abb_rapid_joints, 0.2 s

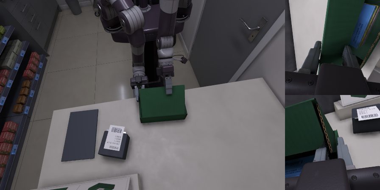R joints -27 39 69 81 30 -92 8, 488 -99 960, 99 -6 -12, -7 -100 -6, 22. L joints -27 30 18 119 33 -30 -101, 490 41 1015, 66 -3 -75, -75 3 -66, 46. Torso joints 797. Base. Camera 839 -76 1605, -50 -1 -87, 12 99 -9
T_ROB_R: MoveAbsJ [-26.8,39.4,69.1,81.0,30.0,-91.7,8.2], vmax, fine, tool0;
T_ROB_R: g_MoveTo 22.0;
T_ROB_L: MoveAbsJ [-26.7,29.9,17.8,119.2,33.4,-29.7,-100.9], vmax, fine, tool0;
T_ROB_L: g_MoveTo 46.3;
Set_torso [797.0];
Set_base [0.0,0.0,0.0];

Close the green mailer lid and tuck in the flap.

T_ROB_R: MoveAbsJ [-30.9,37.1,72.0,84.3,34.1,-94.4,11.0], vmax, fine, tool0;
T_ROB_R: g_MoveTo 22.1;
T_ROB_L: MoveAbsJ [-26.6,30.3,18.2,118.9,32.7,-30.1,-100.3], vmax, fine, tool0;
T_ROB_L: g_MoveTo 44.9;
